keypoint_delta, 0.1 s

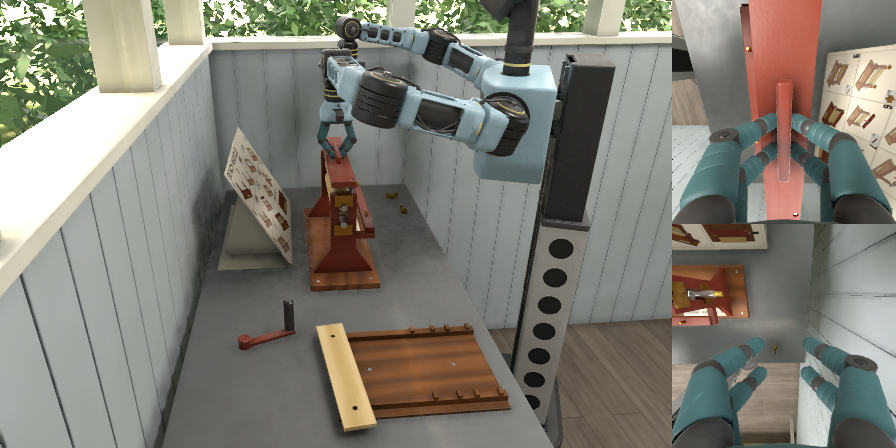R 36 384 1672, 0 100 0, -9 0 100, 38, tips 19 -28 131, 19 27 131, -19 27 131, -19 -27 131. L 1 428 1310, 0 100 1, -100 0 -9, 7, tips 19 12 130, 19 -11 131, -19 -11 131, -19 12 130. Base. Camera 705, 0 44 90, 100 0 0

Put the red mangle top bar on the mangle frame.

R501500500500499495499499504t500500500i500500500m500500500r500500500 L501504499506499501493499500t500471482i500541466m500542466r500459469 B500500500
